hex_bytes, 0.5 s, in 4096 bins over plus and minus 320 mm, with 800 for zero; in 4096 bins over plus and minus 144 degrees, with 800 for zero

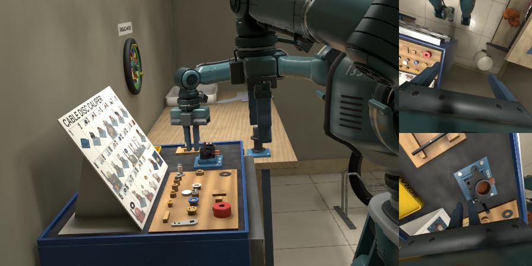R -52 404 1348, 0 100 0, 96 0 -28, 13. L 87 203 771, 0 100 0, 1 0 -100, 110. Base. Camera 466, -2 26 97, 100 8 0

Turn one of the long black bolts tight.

85D81F7FF800800800E22800800800800800800000800800800
